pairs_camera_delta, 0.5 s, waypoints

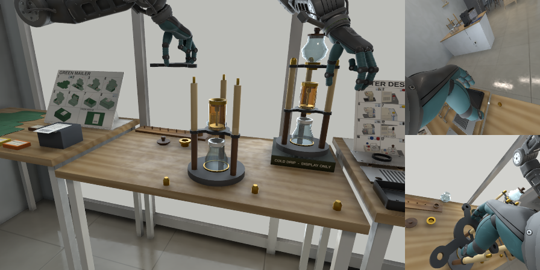R -79 -242 828, 1 95 32, 79 -21 58, 72, tips 15 3 124, 24 89 125, 7 91 125, -11 43 56. L 361 -133 637, -1 95 31, -45 -29 85, 69, tips 15 -5 125, 24 -89 126, 6 -89 125, -10 -40 66. Base. Camera 1146, 1 -95 -32

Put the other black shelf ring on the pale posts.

R: position x=+115 y=+5 z=-56 rotation rx=+0.0 ry=+0.5 rz=-0.2 grip=-15 thumb thumb_x=+3 thumb_y=+39 thumb_z=-5 index index_x=-2 index_y=-22 index_z=-1 middle middle_x=-1 middle_y=-17 middle_z=-2 ring ring_x=+0 ring_y=+0 ring_z=+0 | L: position x=+0 y=+0 z=+0 grip=-1 thumb thumb_x=+0 thumb_y=+0 thumb_z=+0 index index_x=+0 index_y=+0 index_z=+0 middle middle_x=+0 middle_y=-1 middle_z=+0 ring ring_x=+0 ring_y=+0 ring_z=+0 | base forward=+0 left=+0 turn_left=+0.0
